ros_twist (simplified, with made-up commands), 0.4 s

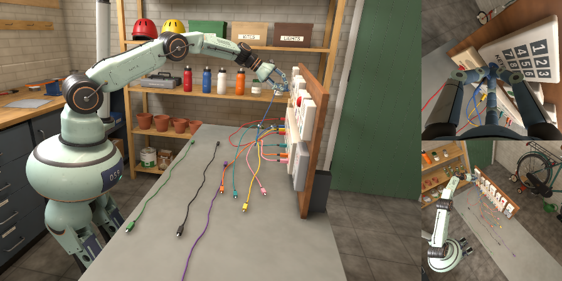R 677 478 245, 83 -2 -55, 27 -86 43, 4, tips 0 -13 146, 3 2 145, -12 7 146. Base. Camera 621 -855 477, -19 91 -36, 98 22 3

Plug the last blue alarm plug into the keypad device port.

twist: {linear: {x: 0.016, y: -0.002, z: -0.009}, angular: {x: 0.00, y: -0.01, z: 0.00}}
gripper: {position: 0.000}
thumb: {thumb_x: 0.000, thumb_y: 0.005, thumb_z: -0.003}
index: {index_x: -0.005, index_y: -0.003, index_z: -0.004}
middle: {middle_x: 0.004, middle_y: -0.003, middle_z: -0.004}
cmd_vel: {linear: {x: 0.000, y: 0.000}, angular: {z: 0.000}}
